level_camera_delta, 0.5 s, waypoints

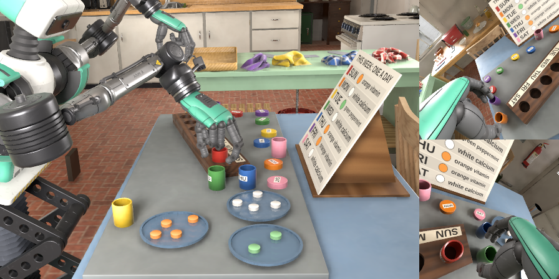R 5 356 914, 1 100 2, 87 0 -49, 47, tips 15 16 124, 24 78 126, 6 77 125, -10 39 64, -22 40 58. L -110 225 1367, -1 100 0, -100 -1 4, 47, tips 15 -16 124, 24 -78 125, 6 -78 125, -10 -40 66, -21 -39 59. Base. Camera 434, -1 33 94, 100 3 0

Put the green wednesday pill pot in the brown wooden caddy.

R498507474498524501501t500500500i500500500m500500500r500502502l500500501 L500499500500500499501t500500500i500500500m500500500r500501500l499500501 B500500500
